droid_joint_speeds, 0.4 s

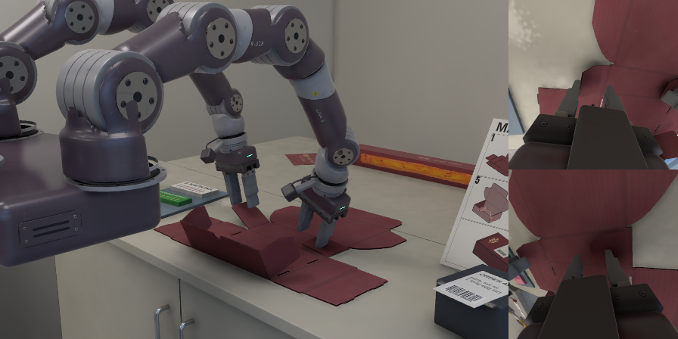R joints -6 67 12 67 48 33 -34, 575 -49 32, 13 41 -90, 2 -91 -41, 44. L joints -1 56 18 70 13 28 -8, 570 160 57, 14 -10 -98, 2 -99 11, 47. Torso joints 882. Base. Camera -343 -918 486, 64 73 -25, 75 -66 -1

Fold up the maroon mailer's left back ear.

[0.00, -0.01, 0.01, 0.01, 0.01, -0.01, -0.01, 0.52, 0.21, 0.16, 0.07, -0.17, 0.48, 0.05, -0.60, 0.52, 0.001, 0.000, 0.000, 0.000]
